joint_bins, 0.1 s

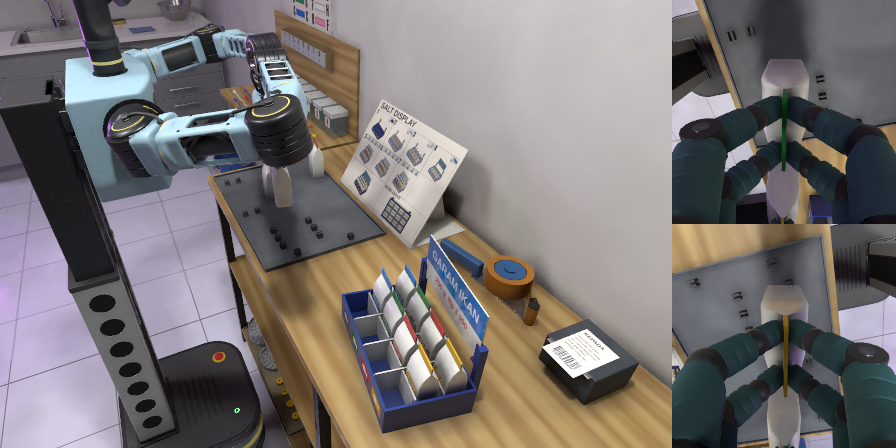R joints 106 46 -91 124 -75 92 90, 365 -119 273, 0 0 -100, -98 21 0, 0, tips 18 -5 130, 19 7 131, -19 7 131, -19 -6 130. L joints 96 22 -82 105 -82 98 72, 395 18 275, 0 0 -100, 98 -22 0, 0, tips 19 6 130, 19 -6 130, -19 -6 130, -19 6 130. Torso joints 781. Base. Camera 63 -1061 768, 35 74 -57, 90 -44 -1

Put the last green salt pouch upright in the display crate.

128 127 128 128 128 128 128 0 128 128 128 128 128 128 128 128 128 128 128 128 128 129 128 128 128 128 128 0 128 128 128 128 128 128 128 128 128 128 128 128 128 128 119 128
